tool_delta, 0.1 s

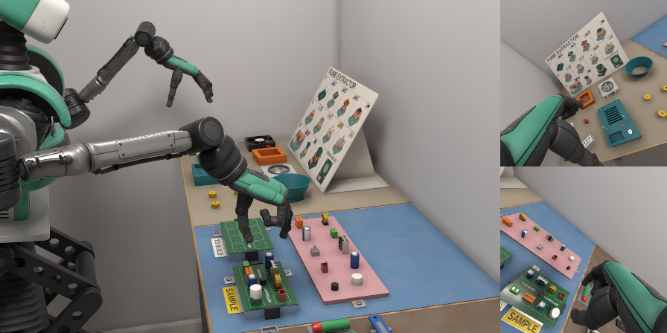R 9 463 914, 0 100 0, 98 0 18, 29, tips 15 16 125, 15 78 125, 6 44 74, -10 40 66, -22 39 60. L -190 389 1623, 0 100 0, -95 0 -32, 96, tips 15 12 123, 21 -106 124, 4 -106 125, -13 -107 122, -28 -104 102. Base. Camera 622, -1 35 94, 100 4 0

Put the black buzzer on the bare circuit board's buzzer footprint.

R501500514500500500489t500508500i500492500m500499500r500500499l500500500 L500500500 B500500500
